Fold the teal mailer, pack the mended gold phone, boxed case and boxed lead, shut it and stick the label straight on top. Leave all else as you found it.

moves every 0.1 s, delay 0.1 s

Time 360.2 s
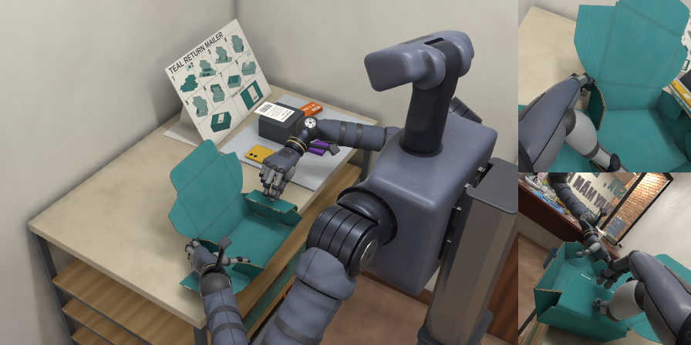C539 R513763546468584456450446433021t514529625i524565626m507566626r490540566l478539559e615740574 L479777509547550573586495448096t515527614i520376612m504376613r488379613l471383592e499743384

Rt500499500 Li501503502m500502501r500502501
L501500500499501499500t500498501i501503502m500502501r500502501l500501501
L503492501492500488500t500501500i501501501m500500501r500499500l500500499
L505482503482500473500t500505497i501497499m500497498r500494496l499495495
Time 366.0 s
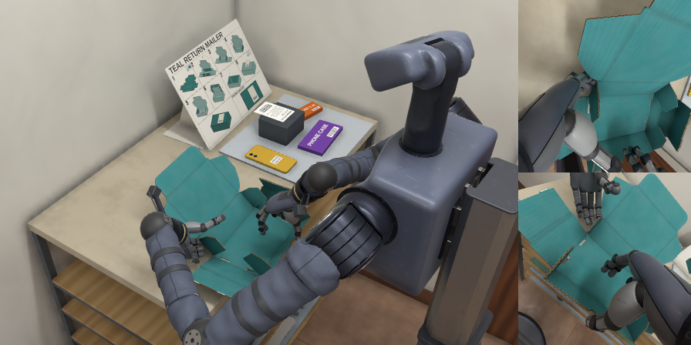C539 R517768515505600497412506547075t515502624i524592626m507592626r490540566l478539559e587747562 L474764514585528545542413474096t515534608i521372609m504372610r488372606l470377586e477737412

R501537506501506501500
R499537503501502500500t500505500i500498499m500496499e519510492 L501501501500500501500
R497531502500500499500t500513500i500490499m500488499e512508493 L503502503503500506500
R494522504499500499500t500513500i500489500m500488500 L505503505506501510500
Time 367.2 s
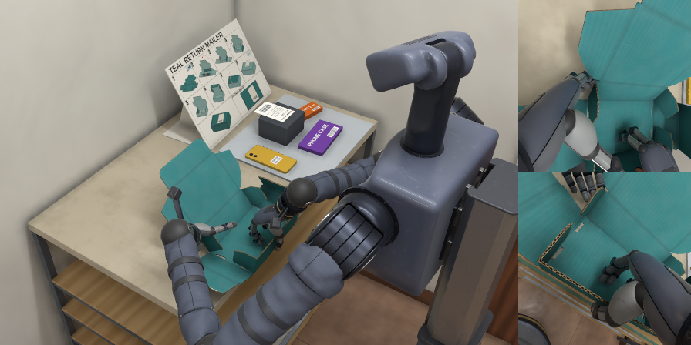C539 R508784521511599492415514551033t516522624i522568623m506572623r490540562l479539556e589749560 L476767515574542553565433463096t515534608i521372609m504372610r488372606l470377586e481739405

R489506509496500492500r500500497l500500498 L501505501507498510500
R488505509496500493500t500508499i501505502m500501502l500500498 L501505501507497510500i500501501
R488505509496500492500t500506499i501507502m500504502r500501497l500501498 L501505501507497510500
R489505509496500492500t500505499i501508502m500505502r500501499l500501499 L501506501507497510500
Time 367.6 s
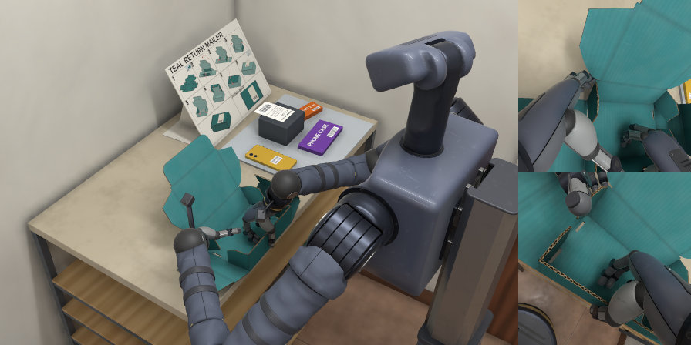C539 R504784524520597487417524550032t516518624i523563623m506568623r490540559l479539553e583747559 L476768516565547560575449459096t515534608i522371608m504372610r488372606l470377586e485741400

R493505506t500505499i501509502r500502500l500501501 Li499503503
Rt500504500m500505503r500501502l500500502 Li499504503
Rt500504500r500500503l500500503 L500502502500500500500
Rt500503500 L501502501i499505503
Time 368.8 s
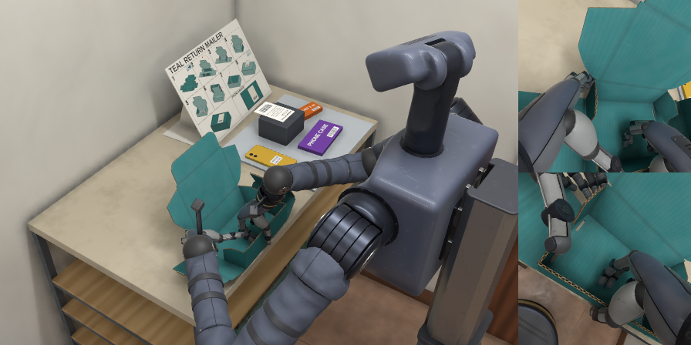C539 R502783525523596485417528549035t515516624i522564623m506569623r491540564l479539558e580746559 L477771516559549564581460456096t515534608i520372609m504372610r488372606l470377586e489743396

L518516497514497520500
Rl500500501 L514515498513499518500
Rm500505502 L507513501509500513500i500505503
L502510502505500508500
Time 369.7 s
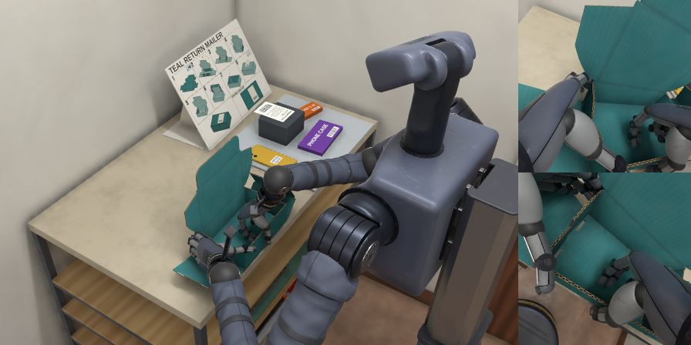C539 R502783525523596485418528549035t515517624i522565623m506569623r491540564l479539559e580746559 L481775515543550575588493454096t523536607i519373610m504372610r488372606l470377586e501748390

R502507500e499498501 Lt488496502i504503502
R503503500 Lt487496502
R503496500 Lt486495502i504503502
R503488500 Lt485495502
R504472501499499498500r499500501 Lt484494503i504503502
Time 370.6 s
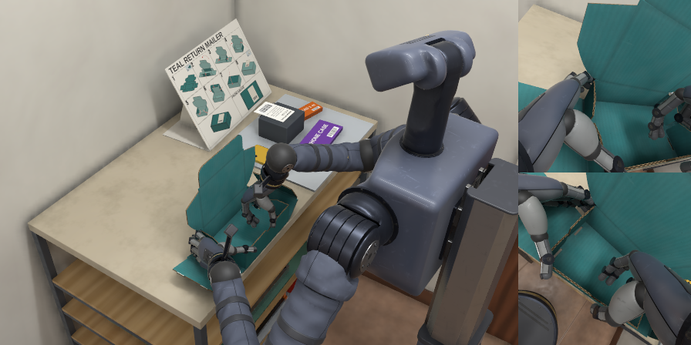C539 R506763527526596487413529539037t515519624i523570625m506572625r490540566l479539560e579739567 L482775515544550575588493453096t519536607i523373609m504372610r488372606l470377586e502748390

R518476534501462517500i500496500m500496500 Lt482491503
R519485539500459520500m500496500 Lt483491504
R518492540498461520500t500501500i501500500m500501500e572477528 Li500503501
R516496540496465519500t501512498i500496499m500497499r500500499l500500499e566471522 Lt484490505
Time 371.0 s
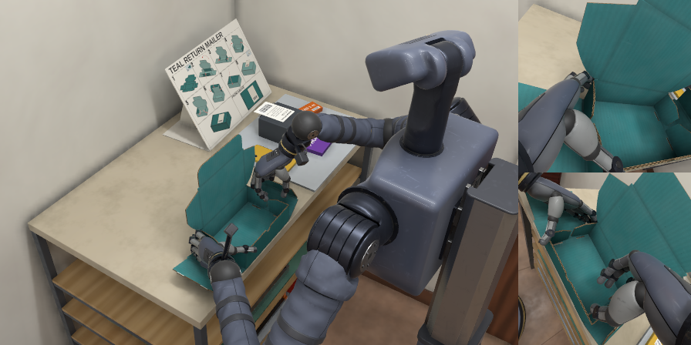C539 R513753542506600497401505486032t515520624i524565625m506567625r490540566l479539560e605731582 L482775516544550574588492454096t517536606i522372609m504372610r488372606l470377586e502748390

R515500541494469516500t500504500i500499500m500498500r500499500l501500500 Li499503502
R514503542493472515500t500504500r500500501 Lt484489505i499502502
R513505542492474514500t499502501i500502501r500500501 Lt493494503i499500500m500501500r500505504l501504504
R513512543490474514500t500512497i499495498m500495498r500501499l500500499e505516489 Lt496493505i500501501m500502501
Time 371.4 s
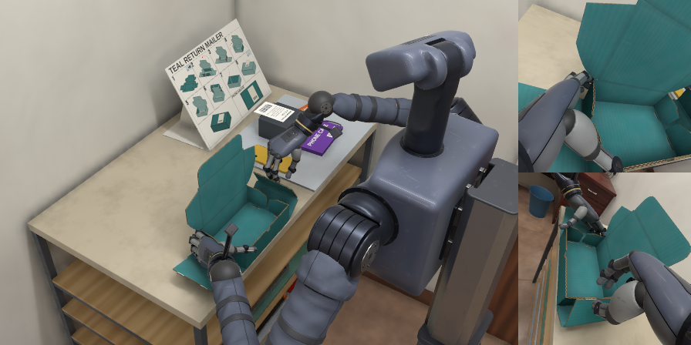C539 R519752556487599489416483449024t516525624i524564625m506566625r490540566l479539560e621723585 L482775516544550574588492453096t517536607i521372609m504372610r488372606l470377586e501748390

R513520544488473515500t500501500i500501500m500500501r500500499l499500500e489529484 Lt497493505i500502501
R513534536486478515500t500505499i500498500m500498500e480528485 Lt496492506m500502501
R510547526485485513500t500496501i501503501m500502501r500500501 Lt494492505
R505551511488491509500t500497501l501500500 Lm500502501r500501501l500498498
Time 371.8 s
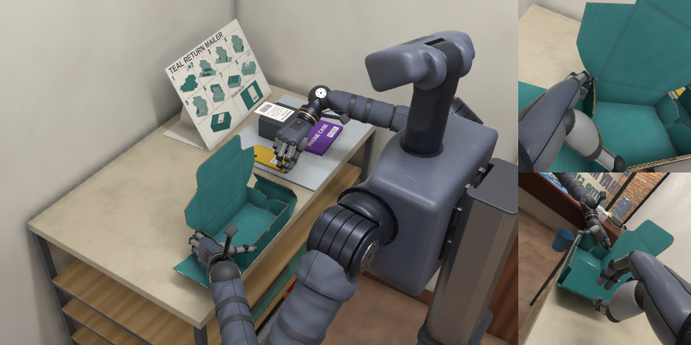C539 R524760573474590465445457428018t515531623i523564625m506564625r490540565l478539559e619732580 L481775516544551574588493453096t522536607i521372608m504373611r488376610l472383592e501748390

R499545499492495505500 Lt493494504
R493528489497498502500i500501500 Lt493495504
R487508480 Lt493495503i500501501m500501501
R485494477 Lt492496502
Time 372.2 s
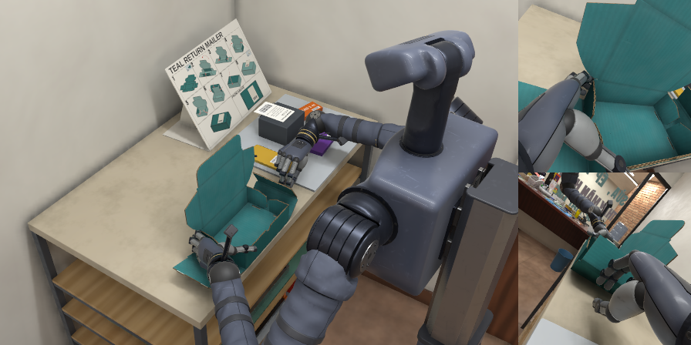C539 R523777573469582451456442431022t515528624i524565625m506565625r490540566l479539560e610740574 L481775516544550574588493453096t523535608i521372608m504373611r488377611l472382592e501748390

R486488479
R487489479m501502501 Lt492496502i500501500
R486489479502500498500e499499501 Lt492497502m500501500
R486489480506500496500
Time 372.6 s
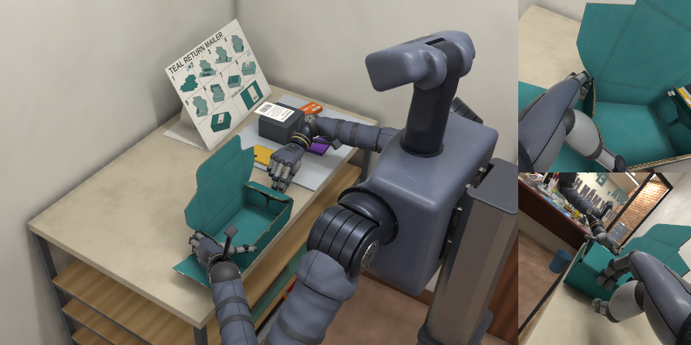C539 R517772563469582452456443430022t515528624i524565625m506564625r490540566l479539560e610741573 L481775516544550574588493453096t523537606i521372608m504373611r488377611l472382592e501748390

R487488482509500494500 Lt492494504i500502502m500502501
R488491483511500493500m500503501 Lt492493504i500503502
R488495482511500493500i500505502
R491499486508500494500i501509503m500507503 Lt492494504
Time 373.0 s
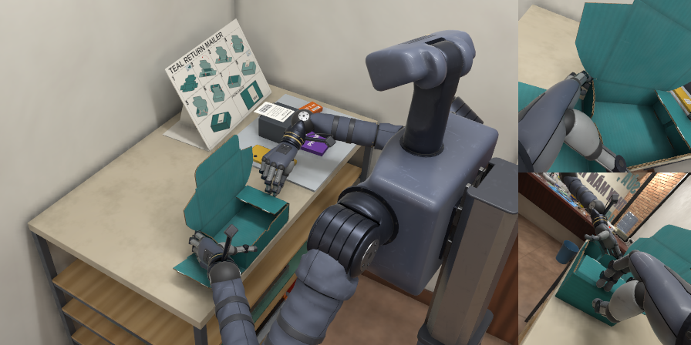C539 R513768556477591465452458423020t515528624i523562624m506563624r490540566l479539560e608738576 L481775516544551574588493453096t523537607i520371608m503373611r488377611l472382592e501748390

R496500495i500502500 Lt493493505
Lt492492506i500503502
Ri500499500
Rm500500501 Lt492494504i500502502
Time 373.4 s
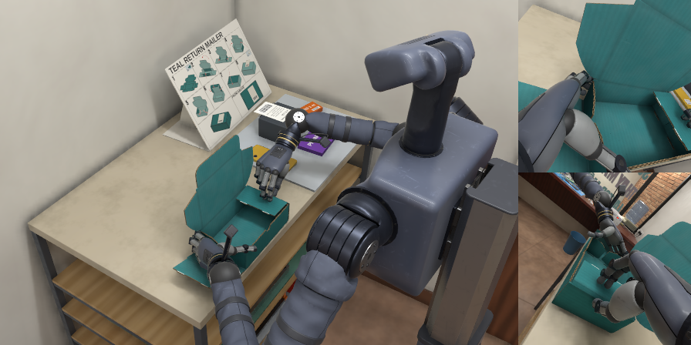C539 R511768554480593469450464421023t515528624i524566625m506567626r490540566l479539560e607737576 L481775516544550575588493453096t524535608i521372608m504373611r488377611l472382592e501748390

R499501501m500499500 Lt492496502i500501501
R499502501502500499500 Lt491497501m500501500
R499505499507500496500m500499499 Li501501500
R499508498511501493500t500501500 Lt492497502
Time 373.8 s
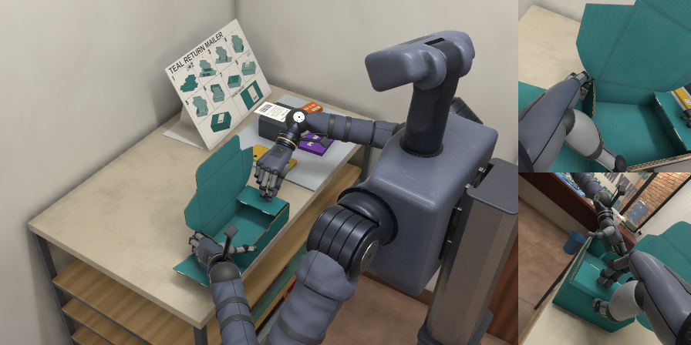C539 R511768554481594470450465421023t515528624i524566626m506567626r490540566l479539560e606737576 L481775516544550575588493453096t523536607i520372608m503373611r488377611l472382592e501748390

R498510497513501491500
R498511496513501490500t500499500i500494500 Lt492494504i500502502
R498513497513501491500t500499500
R499514498513500492500t500508498i500497499m500496499r500500499 Lt492495503
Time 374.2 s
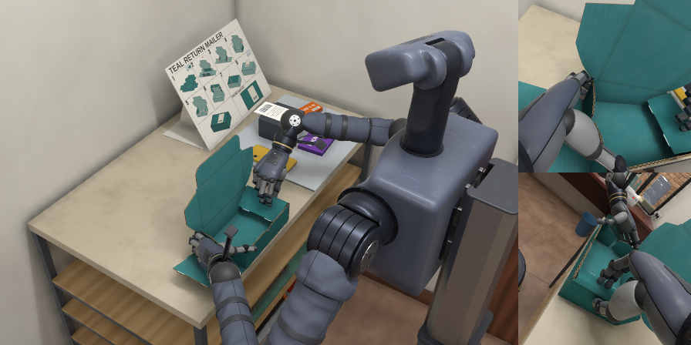C539 R511772553492599488446486417022t515528624i524564626m506566625r490540566l479539560e603735578 L482776515544550575588493453096t523536607i521371608m503373611r488377611l472382592e501748390

R499512500509500494500r500500498l500500499
R499509501506500496500t501510498i499499499m500496499l500500498 Lt492496503i501501501
R500508501504500497500i499497499r500500497 Lt492496503
R500507501503500498500t501507499i499495499m500498499l500500498
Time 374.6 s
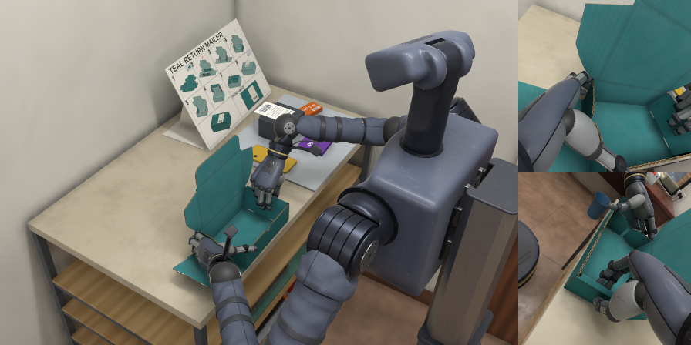C539 R511776553502600504445504417015t515531623i523562625m506562624r490540565l479539558e598734579 L481776516544550574588493453096t524536608i520371608m503373611r488377611l472382592e501748390

R500503501t501508498m500497499 Lt491497502m501501501
R500499501t501509498i500496499m500497499r500501499 Lt491497501
R500497501t501510497i500496499m500497499r500501499l500501499
R500496501t501511497i499495498m500496499r500501499
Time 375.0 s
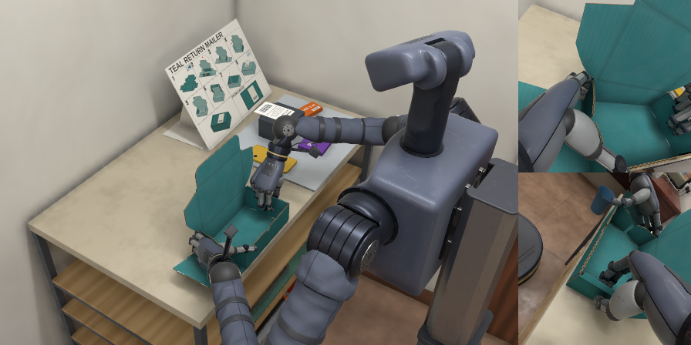C539 R511777553503600506445507417012t515533623i523560625m506560624r490540563l479539557e598733579 L481776515544550574588493453096t524536607i521371608m504372611r488377611l472382592e501748390

R500497502497500502500t501512496i499494498m499495498r500500499l500501499
R500498502494500504500t501512496i499493498 L502508501501499502500t492494505i500503502m500502501
R500499502493500505500t501513496m500495498r499500499l500500499 Lt492492506i500504502m500503501
R500500502493500505500t501513496i499493498m500495498 Lt492492506i500504503
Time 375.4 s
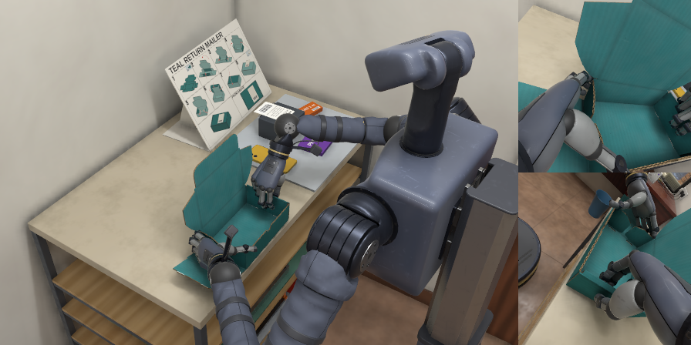C539 R512776554501600501445502417007t515536623i523558624m506558623r490541561l478540556e600734579 L481775515543550575588494453096t523537606i521370608m504372611r488377611l472382592e502748390

R501500502493500504500t501515495m500494498r500500499 Lt492493504i500504502
R501500502493499504500t501516494i499492497m499493497l501500499 Lt492495503i500503502m500502501
R500500502493499505500t501517494i499491497m499492497r500501499
R500500502493500505500t501518493i498490496m500492496r500501499 Lt492495503i500502501
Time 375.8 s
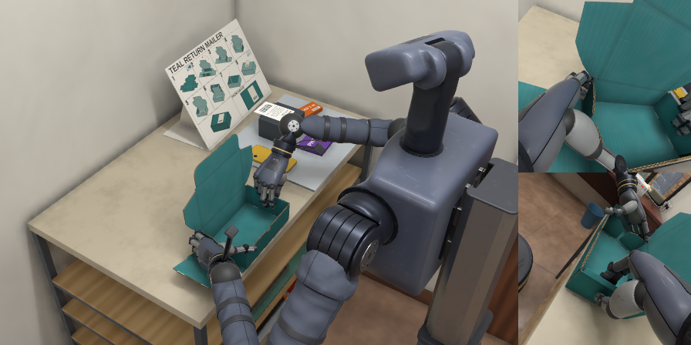C539 R512776554493599490446488417005t515537623i524557624m506558624r490541560l479540555e604736577 L481775516543550575588494453096t523537607i521371608m504373611r488377611l472382592e502748390

R501500502492501505500t501519493i498489496m500491496r500501499l500500499 Li500502502
R501500502493500504500t501520492m500490495
Rt502520492i498488496m499489495r500500499 Lt492493505i500503502
R499500500499500501500t502521492i497487495m499488494 Li500504502
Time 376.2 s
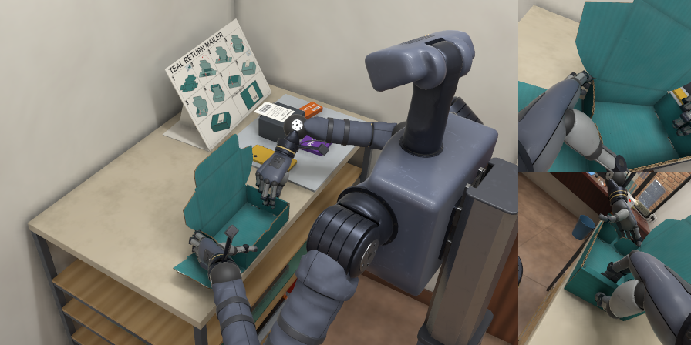C539 R512776554487597481447477419004t515538623i524557625m507558624r490542559l479540554e606737576 L481775516543550575588494453096t523537606i521371608m504373611r488377611l472382592e502748390

hold
Rt502523490i498487494m499488493r500500499l500501499 Li500503502
R499500500501500499500 Lt492495503i500502502
R498502499506500496500i498487494r499501498l500501499e495494506
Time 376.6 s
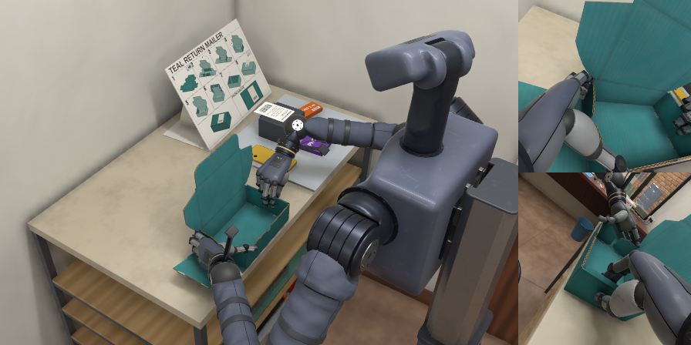C539 R512776554486597480447476419003t515538623i524557625m506557624r490542558l478541553e606737576 L482775516543550575588494454096t524536607i521371608m504373611r488377611l472382592e502748390

R498504498510500492500t501518493i498490496m499489494l500501499 Lt492496503
R498505497513500491500t501515494i498491497m499491495r500501498 Li500502501m500501501
R498507497512500492500t500513495i498492497m499492496l500500499
R499511498507500495500t500513496i498493498m499493497 Lt491497502
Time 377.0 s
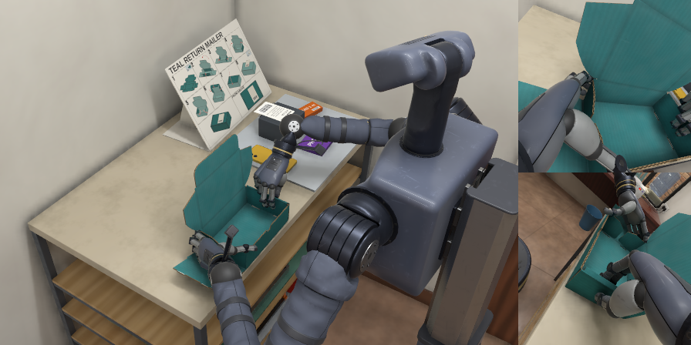C539 R512777554496600496445494417004t515537623i524556625m506556623r490543557l478542552e602734579 L482776516543550575588493454096t524536608i521370607m504372611r488377611l472382592e502749390

R500515500t500513496i499495498m500495498 L501508501
R501519501t500513496i499496498m500496498
R501519501t501513496i499497499m500497499 Lt491498501i501502501
R501517501t502514496i499497499m500498500
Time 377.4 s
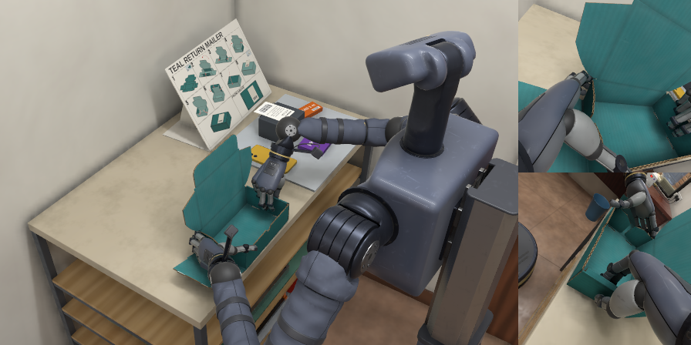C539 R511779554498600500445499417004t514536624i523555624m506555622r490543555l478542551e601734578 L482776516543550575588493454096t524536608i520370607m504372611r488377611l472382592e502749391

R501517501500500498500m500499500
hold
Rt502514496
R502515501
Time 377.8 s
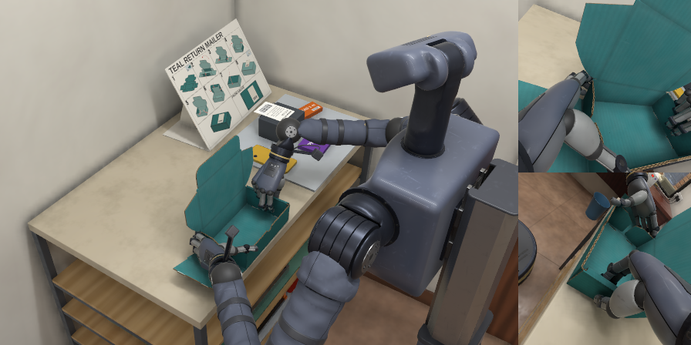C539 R511779554498600501445500416005t515535624i523555624m506555623r490543555l478542551e601735578 L482776515543550575588493454096t524536607i520371607m504372611r488377611l472382592e502749390

R502514501t501511496i500498499
R502509501500500497500t500504499i500499500m500499500
R502503502501500496500t500499500i500501500m500501500r500500501 Lt491497502i501502502
R502498502501501496500i500501500m500501500 Lt491494504i501503503m500503501
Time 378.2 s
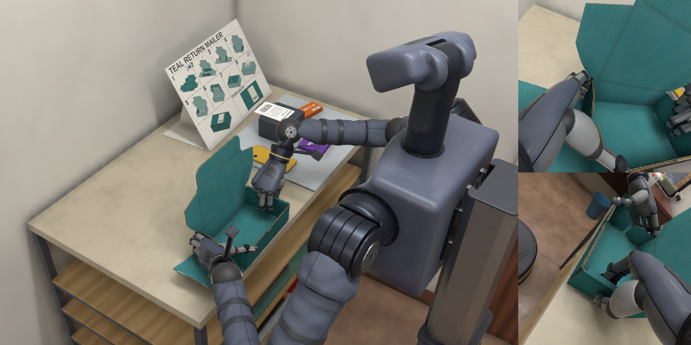C539 R511780554498600502445501416006t515535624i523555624m506555623r490544555l478542551e600734578 L482776515543550575588493454096t524536607i520371607m504372611r488377611l472382592e502749390

R502493502502501497500t501504499m500501501r500497510l501497509 Lt491490506i500505503m500504501
R501491502502500498500t502520493i499492497m500494498r500497508l501498507 Lt491488507i500506503m500504501
R500494501t504532486i497485494m499487494r500499504l501499503 Lt491489507i500504503m500503501
R499496499500500499500t505534482i497481492m499483491r500500497l501501498 Lt491490506i500503502r500501501
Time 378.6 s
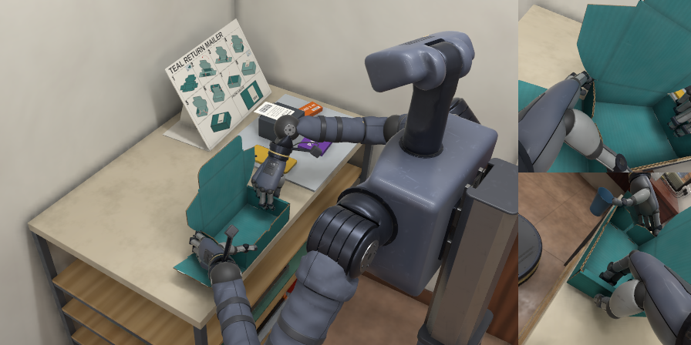C539 R512777554503600505445506417005t515538623i524557625m507558624r490540563l478539558e599733580 L482775516543550575588493454096t525534609i521375610m504375612r488377611l472382592e502749390

R498496499r500500497 Lt491490506i500503502
R498498499498500501500t504534482i496482492r500500497l501501498 Lt491491505m500502501l499500500
R500499500495500503500r500501497l500500498 Lt491493505i500502501
R501500501493500504500t502535481l500500498 Lt491493504i500501501m500501501
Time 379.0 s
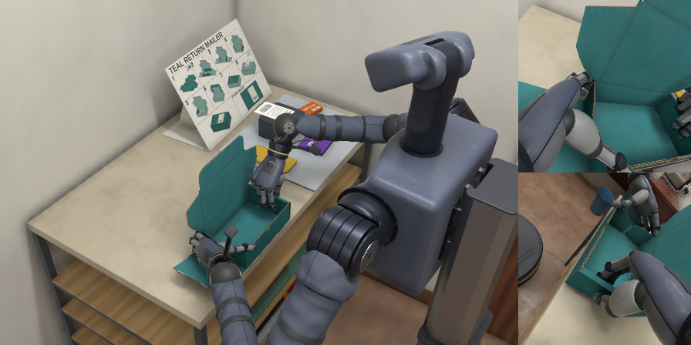C539 R512776554502600503445504417003t517537624i527556625m510556624r490541559l479540555e600733580 L481775516544550575588493453096t525533610i521375610m504375612r488378612l471383592e502748390

R500500501493499505500 Lt491494504l500499499
R500500501493499505500r499501498l500501498
R500500501492500505500 Lt491495503i500500501
R500500501492500505500 Lt490496502r499501501
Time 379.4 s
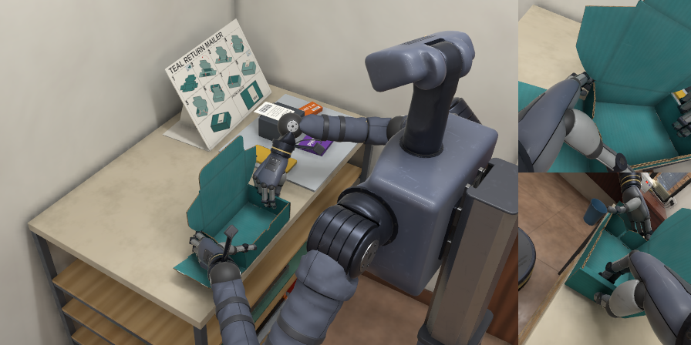C539 R512776554496600495445494417003t517538623i526556625m510556624r490542557l479540553e602734579 L481775516543550575588493453096t525533610i521375610m504375613r488378612l471383593e502748390

R500500501492500505500 Lt490497502
R500500500492500505500t503533482i493482491r500501499l500501499 Lr500501501
R500500500493500505500 Li501500500l501500500
R499500500495500503500t504532483i496480491m495483490
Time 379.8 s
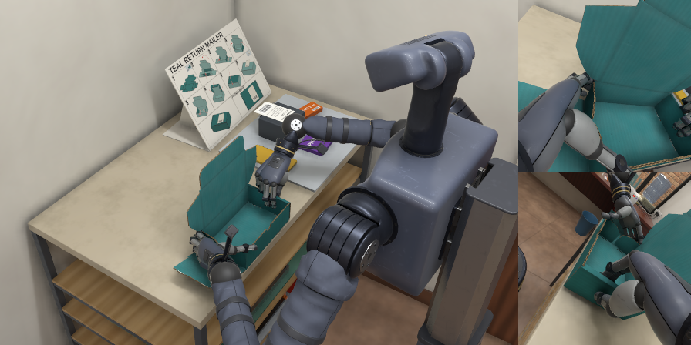C539 R512776555489598483446479418003t516539623i520557625m509557625r490543556l478542551e606736577 L481775516543550575588494453096t525534609i521374611m504375613r487379613l472383592e502748390

Lt490497502
hold
Lm500500501
R499499499500500500500t506531485i501483492m496484491
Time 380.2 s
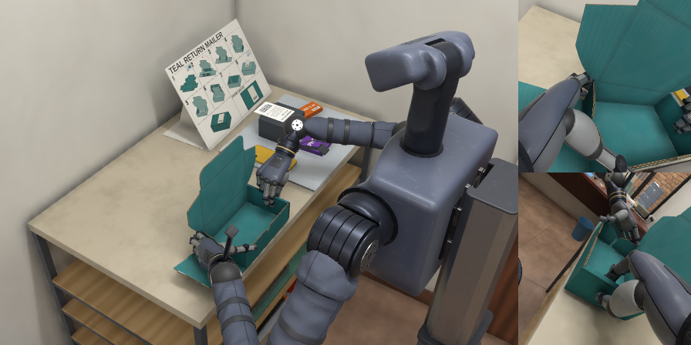C539 R512776555487597480446477419003t514539623i519556625m509557625r490543555l478542551e606737577 L482775516543550575588494454096t525534610i521374610m504375613r488379613l472383593e502749390

R498501498506500497500t505525489i502486494m497487492
R497503497513500492500t505520492i502488495m499489494 Lm500501500
R496504496516500489500t505518493i501490496m503491495 Lt490498501
R496505496516500489500t502516494i500491497
